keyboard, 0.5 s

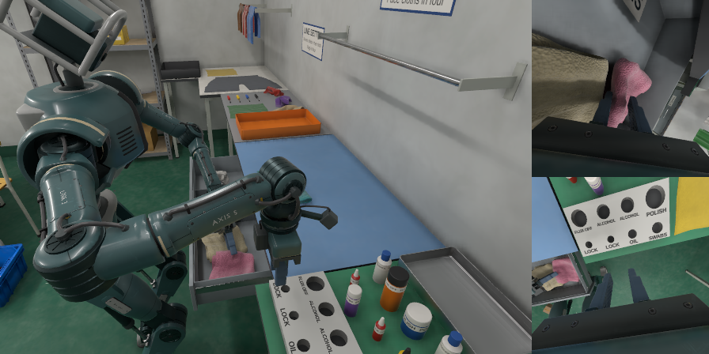R 23 465 412, -1 100 -1, 20 -1 -98, 28. L -113 754 755, 29 67 -69, 26 -74 -62, 28. Base. Camera 1472, 0 52 86, 100 0 0

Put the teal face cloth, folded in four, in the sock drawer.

L> a10 r41 w26 i3 e1 j1
